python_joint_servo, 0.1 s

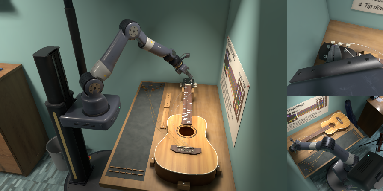R joints -40 50 73 -41 22 42, 604 383 112, 63 21 -75, 47 -87 16, 1. Torso joints 527. Base. Camera 569 -975 816, -18 82 -54, 98 19 -4
arm.servo_j([-0.695, 0.872, 1.281, -0.720, 0.383, 0.731])
arm.gripper.move(0.001)
torso.move(0.527)
base.move(0.000, 0.000, 0.000)

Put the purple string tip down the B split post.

arm.servo_j([-0.694, 0.879, 1.286, -0.741, 0.373, 0.753])
arm.gripper.move(0.000)
